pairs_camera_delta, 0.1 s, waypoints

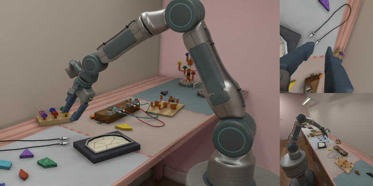R -289 70 1343, -52 72 46, -64 -68 35, 36. Base. Camera 604, 3 -96 -29

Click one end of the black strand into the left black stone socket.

position x=-30 y=+25 z=+19 rotation rx=-8.1 ry=+14.5 rz=+7.0 | base forward=+0 left=+1 turn_left=+0.0
